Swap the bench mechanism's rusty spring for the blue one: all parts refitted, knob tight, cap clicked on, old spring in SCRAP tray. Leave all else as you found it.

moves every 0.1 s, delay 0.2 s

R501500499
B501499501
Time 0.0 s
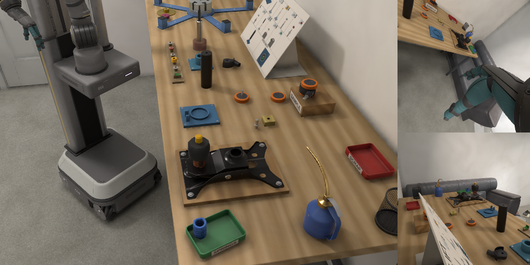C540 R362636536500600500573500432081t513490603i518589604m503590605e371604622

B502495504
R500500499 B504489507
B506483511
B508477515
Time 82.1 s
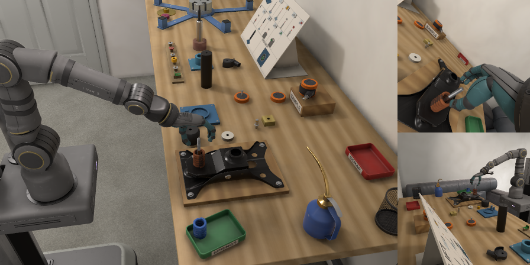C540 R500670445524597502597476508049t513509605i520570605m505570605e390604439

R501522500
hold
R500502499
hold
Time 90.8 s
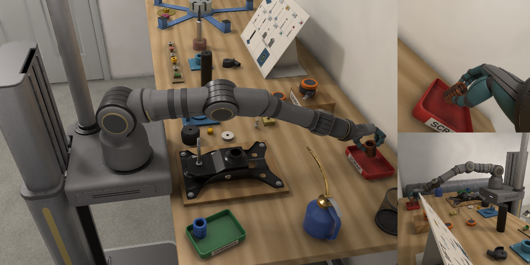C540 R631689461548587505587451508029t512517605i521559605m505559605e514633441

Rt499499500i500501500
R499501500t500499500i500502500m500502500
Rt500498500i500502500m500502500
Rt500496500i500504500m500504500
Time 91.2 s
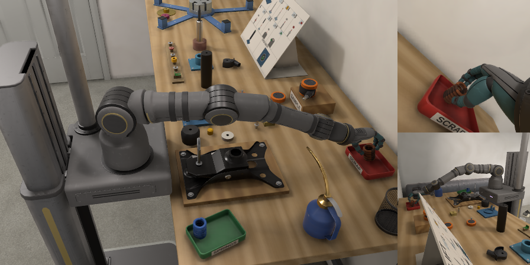C540 R632692461549587505587451508032t512516605i520560605m505560605e514636441

Rt500492500i500509500m500509500
hold
Rt501496500
hold
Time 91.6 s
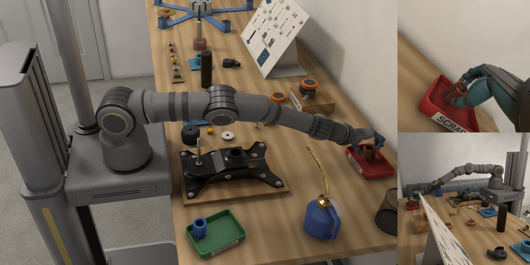C540 R631692461549587505587451508041t512512605i520565605m505565605e514635441

hold
R500487500
R499472500
R496457499
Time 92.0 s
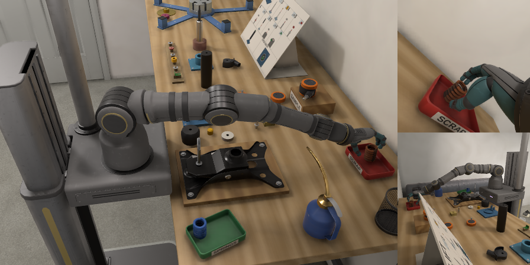C540 R631692461549587505587451508050t513508605i520570605m505571605e514635441

R491452497i500501500m500501500
R483465495e489460483
R477481496e488469471
R481493499e491482475
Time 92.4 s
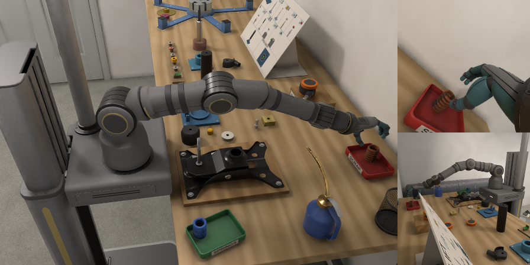C540 R630679461549587505587451508050t513508605i520570605m505571605e512624441

R490496501
hold
hold
hold
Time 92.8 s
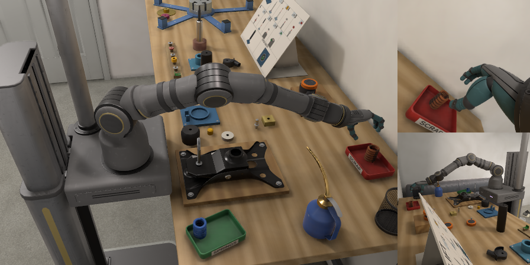C540 R624674460549587505587451508051t513507605i520571605m505571605e509616434

B497500500
B488501500
B475503500
B463505500
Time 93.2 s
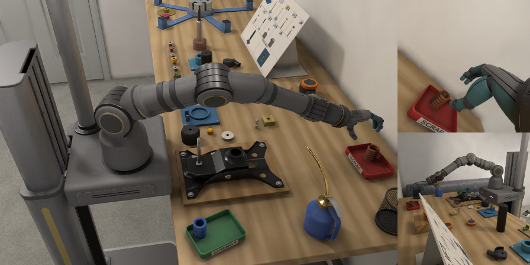C540 R623675461548587505587451508051t513507605i520571605m505571605e509616434

R497497499 B452506500
B444507500
B440507500
B438508500
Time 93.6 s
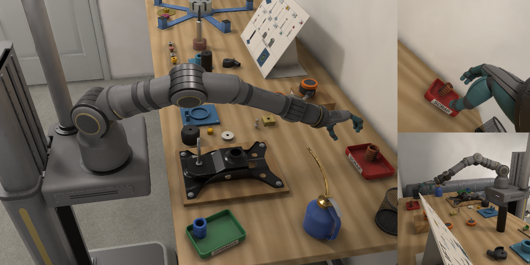C540 R606675460548587505587451508051t513507605i520571605m505571605e494616433

B439508500
B443507500
B449506500
B458505500
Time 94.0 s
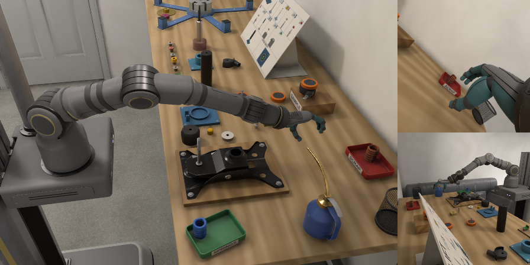C540 R578674459549587505587451508051t513507605i520571605m505571605e467616432

B470504500
B483502500
hold
hold
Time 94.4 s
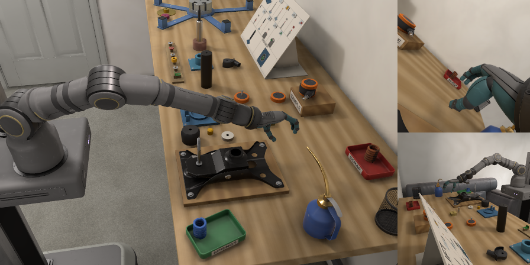C540 R562674459549587505587451508051t513507605i520571605m505571605e448616432

hold
hold
hold
hold
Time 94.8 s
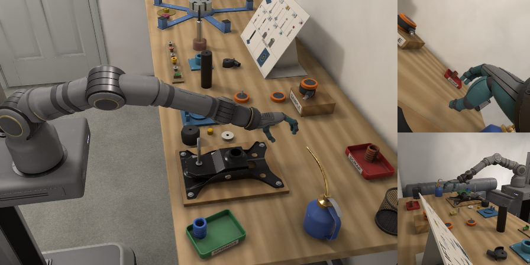C540 R562675458548587505587451508051t513507605i520571605m505571605e447616432

R493499488500502502500
R485499476500504505500
R475498461500507507500
R470499453500508509500
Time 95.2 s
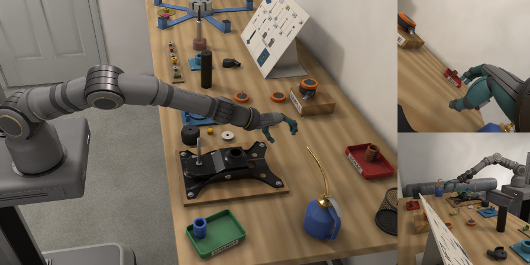C540 R561674458548588505587452508051t513507605i520571605m505571605e446615431

R466500448499509510500
R465501447500509511500
R463501448500510511500
R461502448501510511500
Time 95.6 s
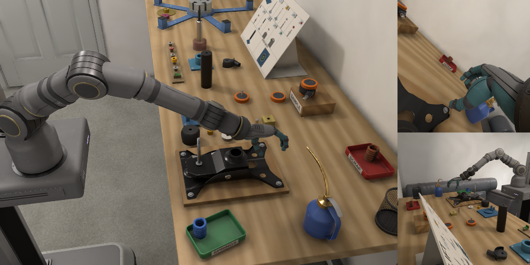C540 R549674440538593500592462499051t513507605i520571605m505571605e440605427

R459503451501510511500
R457504452501509511500
R456504454501510511500
R454505456502510511500
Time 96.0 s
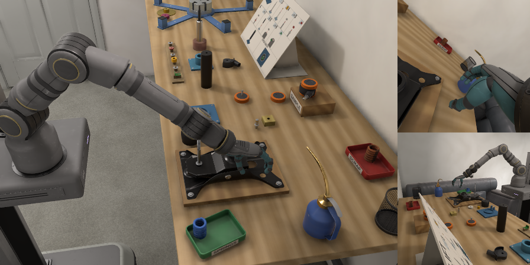C540 R537675423527596498596473488051t513507605i520571605m505571605e433595429

R452506458502510510500
R451507459503509510500e488489508
R450508460503509510500e490492506
R454509463503509510500e492494504
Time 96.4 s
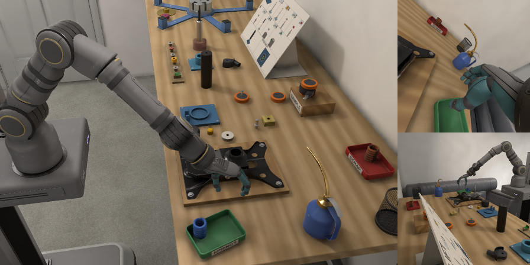C540 R520677407514599497596486476051t513507605i520571605m505571605e427589434

R465516472502508508500
R478521482501507505500
R490518492500505503500
hold
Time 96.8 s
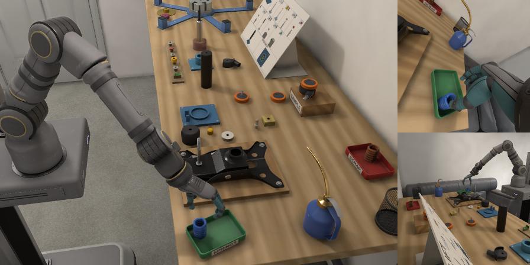C540 R502681393502600500593498464051t513507605i520571605m505571605e424587435

hold
hold
hold
hold
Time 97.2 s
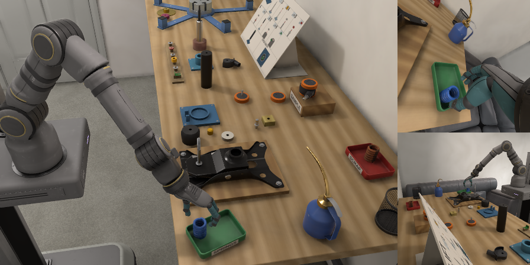C540 R501685392500600500592500461051t513507605i520571605m505571605e425588433

hold
R501500500
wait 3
R500507500
R500514500t500501500i499497500m500497500
R500519500t500503500i500495500m500495500
R500517500i500495500
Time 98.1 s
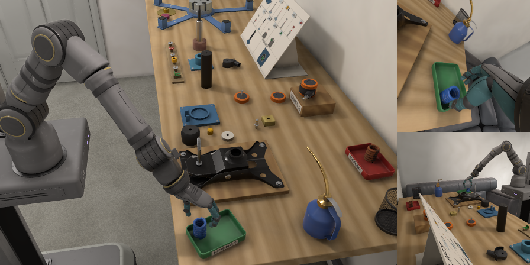C540 R501686392500600500592500461051t513507605i520571605m505571605e426588433

R500511500t500503500i500495500m500495500
R500505500t500503500i500495500m501495500
Rt500503500i500495500m501495500
Rt500504500i500495500m500495500
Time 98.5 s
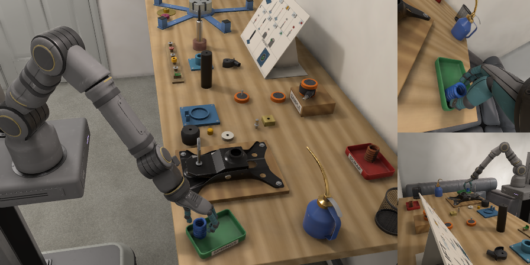C540 R501692392500600500592500461042t513510605i520565605m505565605e426590428

Rt500505500i500495500m500495500
Rt500505500i500495500m500495500
Rt500506500i500495500m500495500
Rt500503499i500499500m500499499
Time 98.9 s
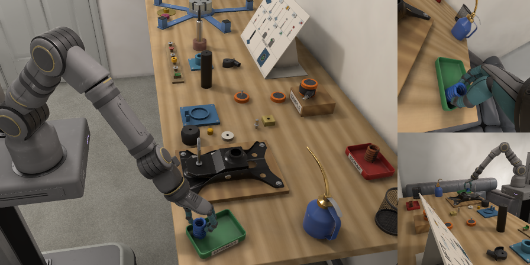C540 R501692392500600500592500461033t513514605i520559605m505560605e426590427

Rt500509498i499498499m500497498
Rt501514497i499495499m500495498
Rt501515497i499493498m500494498
Rt501515497i499492498m499492498
hold
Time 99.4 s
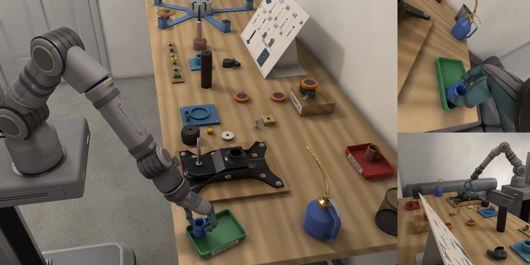C540 R501692392500600500592500461029t513517605i520558605m506558605e426590427

R500498500
R500487500m500493498
R500473500
R500457500
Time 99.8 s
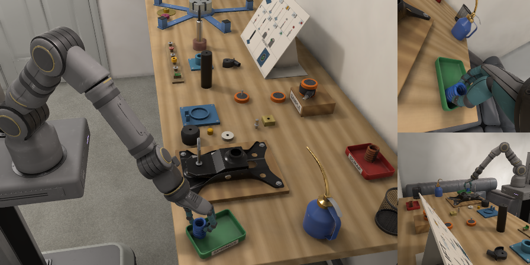C540 R501692392500600500592500461028t513517605i520557605m505557605e426590427

R500447500
R500441502500499500500
R500440505
R499443514500497500500
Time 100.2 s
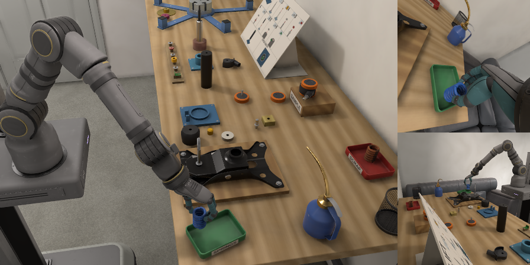C540 R501679392501600500592500461028t513517605i520557605m505557605e423586437

R499447523500495500500
R499456536500492500500
R500466546500489501500
R500479554500487501500
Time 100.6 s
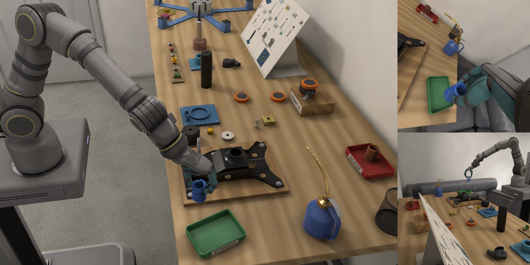C540 R500658397501600500594499465028t513517605i520557605m505557605e414581443

R500488557500487500500
R500495559500486500500
R499498560501486500500
R499499560501486500500
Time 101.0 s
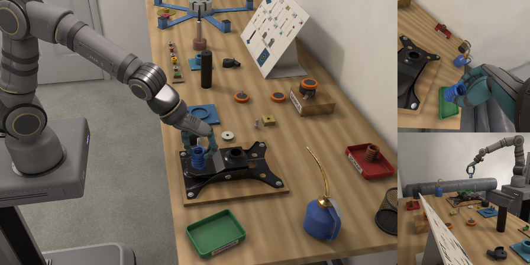C540 R500649415500600500598500479028t513517605i520557605m505557605e404578444

R499500558500487500500
R500505546500488500500
R500510532500490500500
R500509516
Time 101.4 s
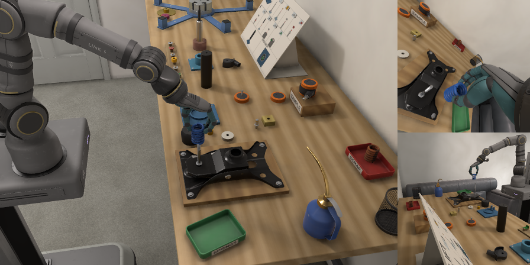C540 R500648437501600500600499495028t513517605i520557605m505557605e400576444

hold
R500501501501499500500
hold
hold
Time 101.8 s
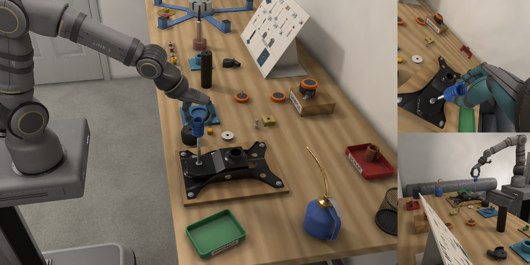C540 R500651445501600500600499504028t513517605i520557605m505557605e400577445

hold
hold
hold
R502506499
R503512500
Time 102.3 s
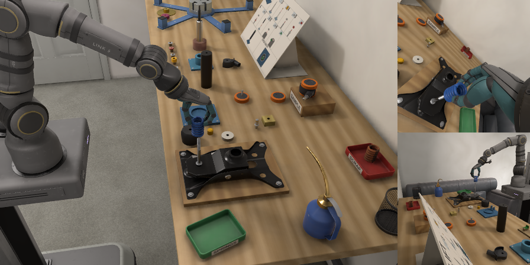C540 R500651445501600501600499505028t513517605i520557605m505557605e400577445

R502516500
R501515500
hold
R500504499
